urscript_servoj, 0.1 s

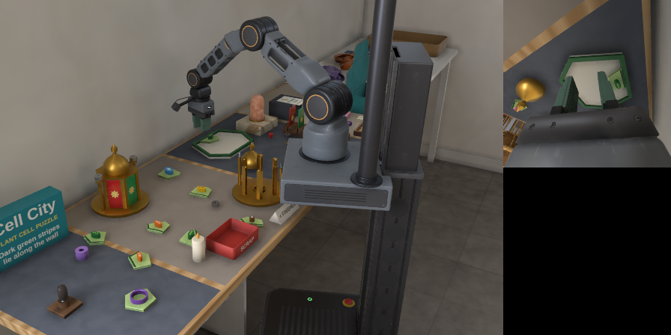R joints 33 52 80 0 48 -83, 517 -296 922, 0 -1 -100, 77 -64 0, 35. Torso joints 577. Base. Camera 79 1552 1693, 12 -89 -45, -99 -14 0
servoj([0.5731, 0.9055, 1.3897, -0.0064, 0.8423, -1.4414])
rq_move(161)
set_torso([0.577])
set_base([0.000, 0.000, 0.0000])

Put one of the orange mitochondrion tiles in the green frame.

servoj([0.4629, 0.8073, 1.5533, -0.0077, 0.7789, -1.1464])
set_base([0.000, 0.000, -0.0001])
